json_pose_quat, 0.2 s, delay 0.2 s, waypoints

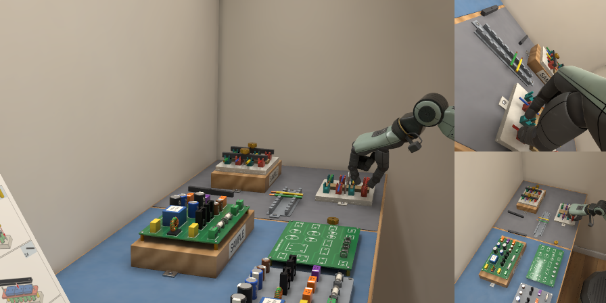R 520 -112 917, 11 -30 -95, 99 -9 14, 5, tips 19 39 149, 21 74 150, 8 53 88, -13 48 79. Base. Camera 399 1483 1320, 30 -93 -21, -95 -31 2
{"arm": {"position": [0.520, -0.112, 0.917], "rotation": [0.151, 0.735, 0.659, -0.061], "gripper": 0.005, "thumb": [0.019, 0.039, 0.149], "index": [0.021, 0.074, 0.150], "middle": [0.008, 0.053, 0.088], "ring": [-0.013, 0.048, 0.079]}, "base": [0.000, 0.000, 0.000]}

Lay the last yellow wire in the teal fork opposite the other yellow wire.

{"arm": {"position": [0.530, -0.111, 0.933], "rotation": [0.156, 0.681, 0.715, -0.040], "gripper": 0.000, "thumb": [0.020, 0.043, 0.148], "index": [0.021, 0.069, 0.150], "middle": [0.008, 0.053, 0.089], "ring": [-0.013, 0.049, 0.079]}}
